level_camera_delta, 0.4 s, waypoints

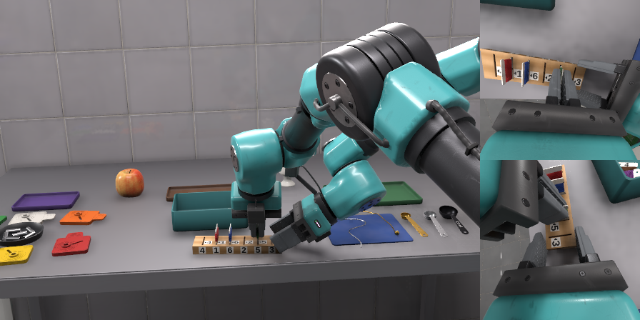R 64 463 1018, -84 53 4, 5 0 100, 50. L 20 441 1017, 2 92 39, 100 0 -5, 4. Camera 1351, -1 28 96, 100 3 0

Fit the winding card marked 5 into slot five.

R500500500500500500494 L500507500500500500501
